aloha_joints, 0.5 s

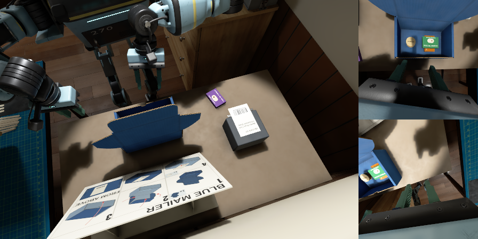R joints 141 44 -90 98 -70 99 -108, 505 -216 161, -5 8 -100, -27 -96 -6, 35. L joints 138 28 -86 114 86 -83 71, 491 40 148, 39 -18 -90, -31 -95 5, 57. Torso joints 342. Base. Camera 888 -15 735, -37 15 -92, 39 92 0
[2.409, 0.482, -1.500, 1.993, 1.493, -1.453, 1.234, 0.52, 2.458, 0.770, -1.570, 1.707, -1.214, 1.730, -1.890, 0.31, 0.342, 0.000, 0.000, 0.000]

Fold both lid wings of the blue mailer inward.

[2.300, 0.758, -1.331, 1.773, 1.780, -1.305, 0.150, 0.32, 2.471, 0.652, -1.587, 1.355, -1.104, 1.710, -1.557, 0.31, 0.342, 0.000, 0.000, 0.000]
